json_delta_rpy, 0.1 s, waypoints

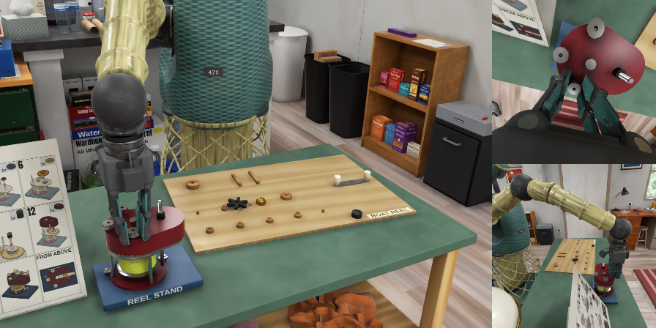R 994 -120 154, 0 0 -100, -40 92 0, 24. Camera 1755 50 631, -91 3 -42, 3 100 2

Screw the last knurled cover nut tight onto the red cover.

{"arm": {"position": {"x": -0.1, "y": -0.2, "z": -0.8}, "rotation": {"roll": -0.4, "pitch": 0.3, "yaw": 18.5}}}
